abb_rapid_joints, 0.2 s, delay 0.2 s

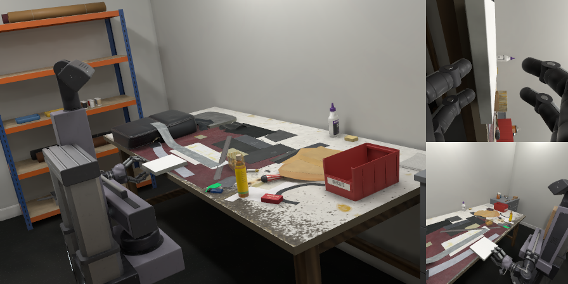R joints -93 11 14 -89 -94 90, 272 500 28, 100 -2 -1, 1 0 100, 52, tips 19 -34 147, 18 34 147, -18 34 147, -18 -34 147. Torso joints 421. Camera -327 -1371 667, 45 85 -28, 85 -50 -14
MoveAbsJ [-92.7,11.5,13.6,-89.4,-93.7,90.1], vmax, fine, tool0;
g_MoveTo 51.8;
Set_thumb [18.7,-33.9,146.8];
Set_index [18.4,33.9,146.5];
Set_middle [-18.4,33.9,146.8];
Set_ring [-18.4,-34.0,146.5];
Set_torso [421.0];

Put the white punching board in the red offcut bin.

MoveAbsJ [-92.7,11.5,13.6,-90.3,-93.7,90.0], vmax, fine, tool0;
g_MoveTo 51.6;
Set_thumb [18.7,-33.7,146.7];
Set_index [18.4,33.8,147.0];
Set_middle [-18.4,34.2,146.9];
Set_ring [-18.4,-33.9,147.0];
Set_torso [400.4];
